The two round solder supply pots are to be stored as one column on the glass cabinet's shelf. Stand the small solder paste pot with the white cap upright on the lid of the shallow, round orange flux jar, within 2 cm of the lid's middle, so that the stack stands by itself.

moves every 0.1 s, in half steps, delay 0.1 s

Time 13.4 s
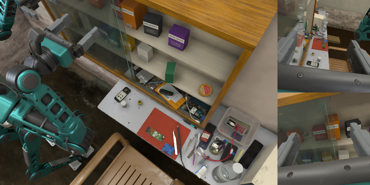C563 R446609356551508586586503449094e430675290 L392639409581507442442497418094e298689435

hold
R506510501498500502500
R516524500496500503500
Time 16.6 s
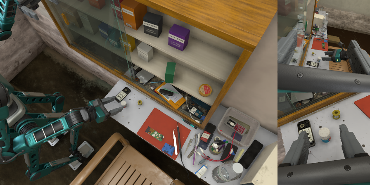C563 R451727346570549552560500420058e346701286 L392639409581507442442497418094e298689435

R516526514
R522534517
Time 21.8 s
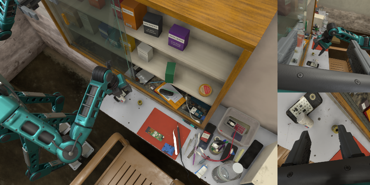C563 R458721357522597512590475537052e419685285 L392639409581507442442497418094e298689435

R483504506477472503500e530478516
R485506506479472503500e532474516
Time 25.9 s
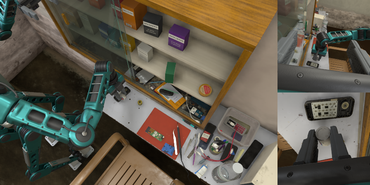C563 R455730358519598492566494575026e431672290 L392639409581507442442497418094e298689435

R529470494523528497500
R529476494523528497500
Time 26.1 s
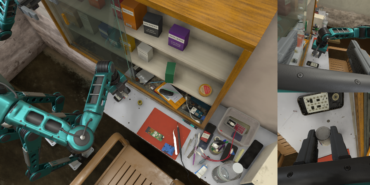C563 R458726358519598498573487567026e431670286 L392639409581507442442497418094e298689435

R531478496525526497500
R533480496525526495500e492484467
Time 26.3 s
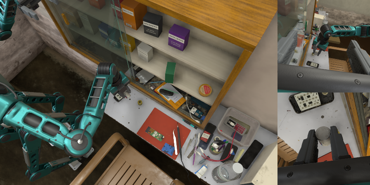C563 R461724357520598505579481558026e431668282 L392639409581507442442497418094e298689435

R531480494525526495500e490486468
R531482494525526497500
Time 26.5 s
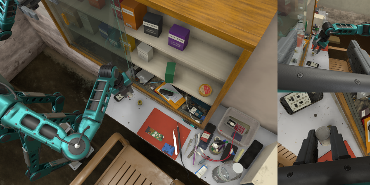C563 R465721357523597512584474547026e430666279 L392639409581507442442497418094e298689435

R531484494525526497500
R533484492525526497500
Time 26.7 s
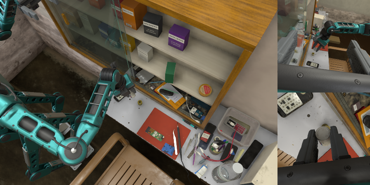C563 R468719356525595519588469536026e429664275 L392639409581507442442497418094e298689435

R531484492525526497500
R531484492525526497500
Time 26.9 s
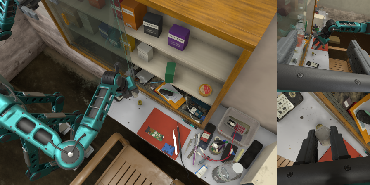C563 R472718355528592526591466523026e428662272 L392639409581507442442497418094e298689435

R534484490525526497500
R534484490525526497500
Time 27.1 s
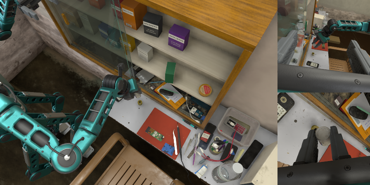C563 R476716354532589531592463511026e427660269 L392639409581507442442497418094e298689435

R532484490525526497500
R532484488525526497500
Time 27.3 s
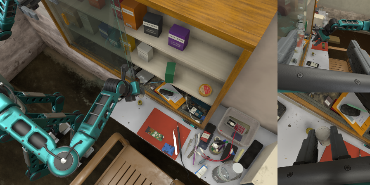C563 R478715353535587535593462501026e427659268 L392639409581507442442497418094e298689435

R534482488524526499500e484506484
R534482486524526499500e482514486
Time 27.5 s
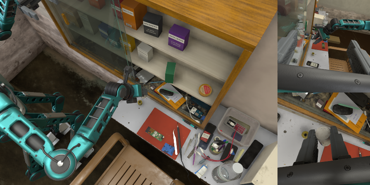C563 R483712352541582540591462485026e424658265 L392639409581507442442497418094e298689435

R534482484525526497500
R532480484525526497500
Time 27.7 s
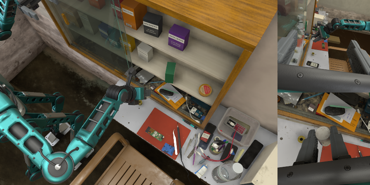C563 R487710350545578544589464472026e422660264 L392639409581507442442497418094e298689435

R532478484524526499500
R535478482526526499500
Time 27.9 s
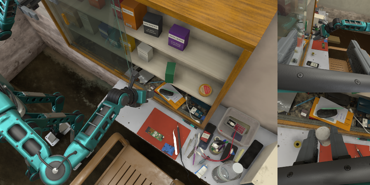C563 R490708348550573546585467460026e420663263 L392639409581507442442497418094e298689435

R535476478524526499500
R535472476524526499500
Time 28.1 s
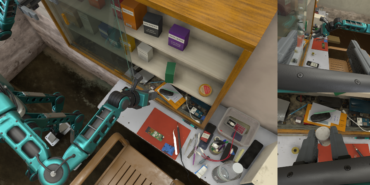C563 R494705346555568548581471448026e417666262 L392639409581507442442497418094e298689435

R535470476524526499500
R538468475524526499500
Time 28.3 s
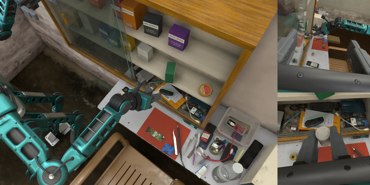C563 R498702343560564548575476438026e415669262 L392639409581507442442497418094e298689435

R540464473526526499500
R542462469526526501500
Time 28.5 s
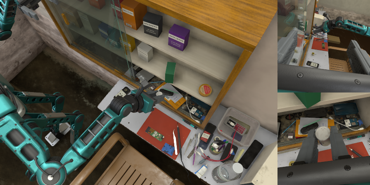C563 R502698340565559548568483429026e414672263 L392639409581507442442497418094e298689435

R550456468524526501500
R556454469522524501500
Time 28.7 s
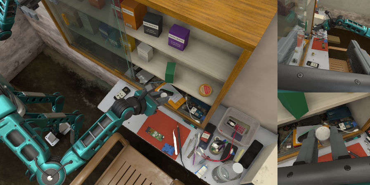C563 R506695338568556547563489423026e413673264 L392639409581507442442497418094e298689435

R559460481516518502500
R557470493508510501500
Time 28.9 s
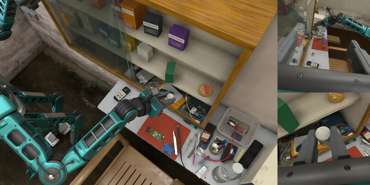C563 R514689334573551545554498416026e416673267 L392639409581507442442497418094e298689435

R546484502
R530494506
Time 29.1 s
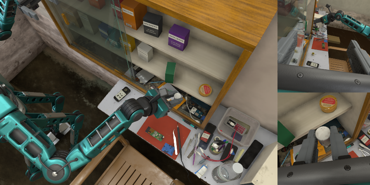C563 R520686334574551544551500414026e420671269 L392639409581507442442497418094e298689435

R513498506
hold
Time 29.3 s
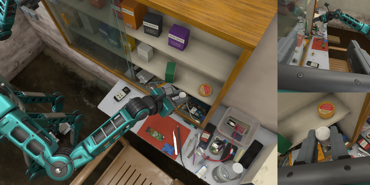C563 R522686334574551544551500414026e421670270 L392639409581507442442497418094e298689435

R500500500
hold
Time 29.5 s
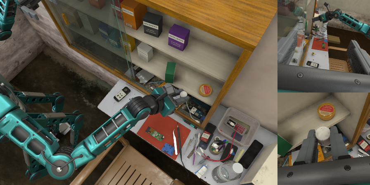C563 R523686334574551544551500414026e422670270 L392639409581507442442497418094e298689435

R502500500
R513500506
R528500514
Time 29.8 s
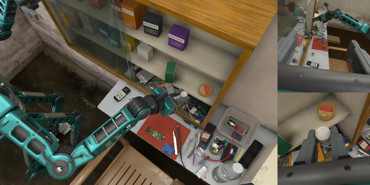C563 R524686335574551544551500414026e423670271 L392639409581507442442497418094e298689435

R548500522
R561502530
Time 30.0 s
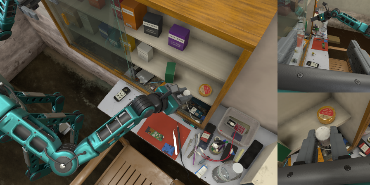C563 R528686337574551544551500414026e424669273 L392639409581507442442497418094e298689435

R565502530502500500500
R563504530
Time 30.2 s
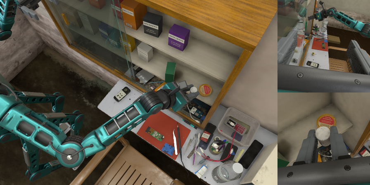C563 R537686341574551544551500414026e431668283 L392639409581507442442497418094e298689435

R553506527500500500500
R542508521
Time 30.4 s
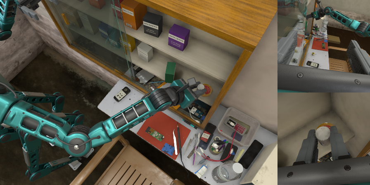C563 R541687343574551545551500414026e433667287 L392639409581507442442497418094e298689435

R526512515
R513516510
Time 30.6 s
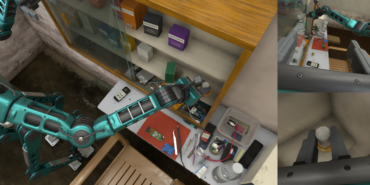C563 R546688345574551544551500414026e436666294 L392639409581507442442497418094e298689435

R505510505
hold
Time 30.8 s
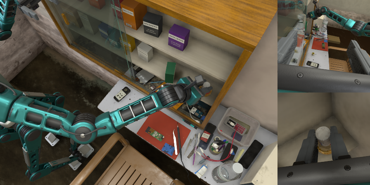C563 R547690346574551544551500414026e437666297 L392639409581507442442497418094e298689435

hold
hold
R500504498
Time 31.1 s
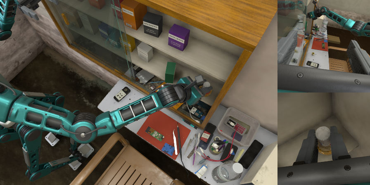C563 R547689346574551544551500414026e437666297 L392639409581507442442497418094e298689435

R500508498
R500510500
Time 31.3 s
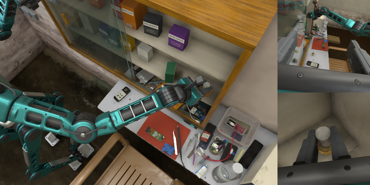C563 R547690346574551544551500414026e437666297 L392639409581507442442497418094e298689435

R500510500
R500512500
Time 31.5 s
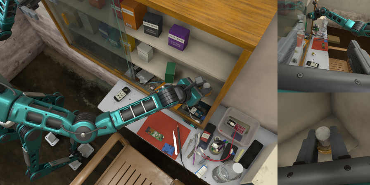C563 R547691346574551544551500414026e437667297 L392639409581507442442497418094e298689435

R500514500
R500502500
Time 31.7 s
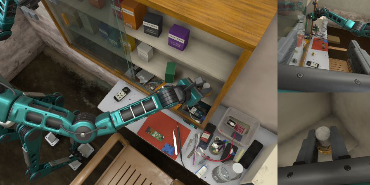C563 R547691346574550545551500414026e436667298 L392639409581507442442497418094e298689435

hold
hold
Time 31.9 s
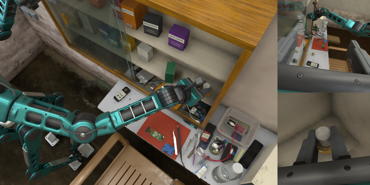C563 R547691346574551544551500414026e437667297 L392639409581507442442497418094e298689435

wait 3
R500502500500500500531
hold
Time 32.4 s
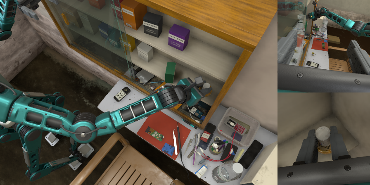C563 R547691346574551544551500414026e437667297 L392639409581507442442497418094e298689435

hold
hold
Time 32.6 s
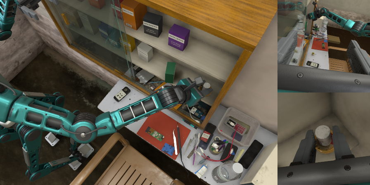C563 R547692346574551544551500414042e437667297 L392639409581507442442497418094e298689435

hold
hold
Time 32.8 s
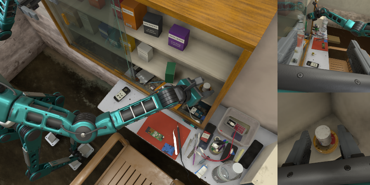C563 R547691346574551544551500414058e437667297 L392639409581507442442497418094e298689435

R498498500
R489498493
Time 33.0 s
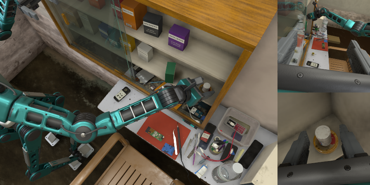C563 R547691346574551544551500414057e436667297 L392639409581507442442497418094e298689435

R478496485
R461490475
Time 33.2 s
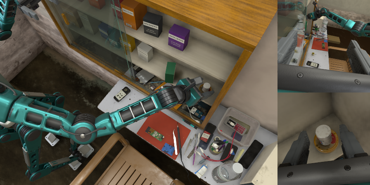C563 R545691345574551544551500414057e435668293 L392639409581507442442497418094e298689435

R446484467500500500537
R438478464
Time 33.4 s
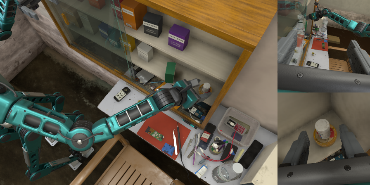C563 R540690342574551544551500414057e432668284 L392639409581507442442497418094e298689435

R438474464
R446472469e468484435
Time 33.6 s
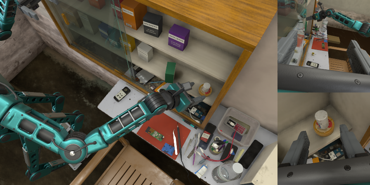C563 R533687338574550544551500414068e428665274 L392639409581507442442497418094e298689435

R455472474
R466478480
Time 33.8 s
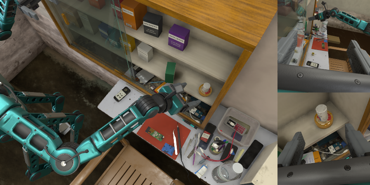C563 R527684334574550544551500414086e424664269 L392639409581507442442497418094e298689435

R478484485
R491492493
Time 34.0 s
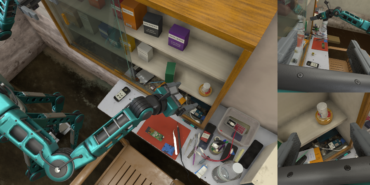C563 R524682332574551544551500414094e422664267 L392639409581507442442497418094e298689435

hold
hold
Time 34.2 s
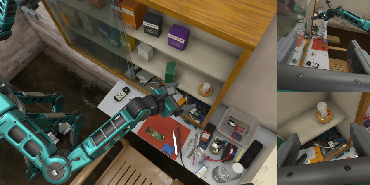C563 R523681332574551544551500414094e422664266 L392639409581507442442497418094e298689435

hold
hold
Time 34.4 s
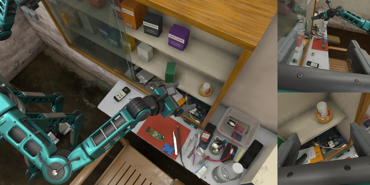C563 R523681332574551544551500414094e422664266 L392639409581507442442497418094e298689435

R500500500
hold
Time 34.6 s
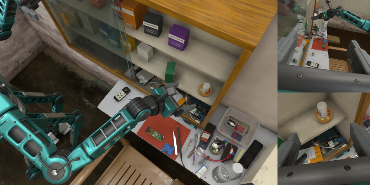C563 R523681332574551544551500414094e422664266 L392639409581507442442497418094e298689435

hold
hold
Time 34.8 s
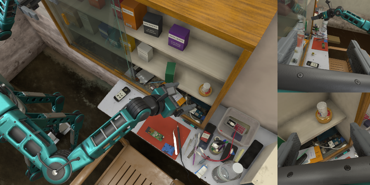C563 R523681332574551544551500414094e422664266 L392639409581507442442497418094e298689435

hold
hold
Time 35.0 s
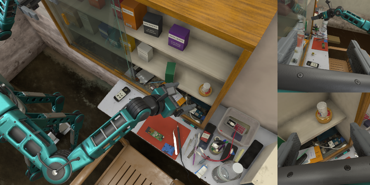C563 R523681332574551544551500414094e422664267 L392639409581507442442497418094e298689435

done
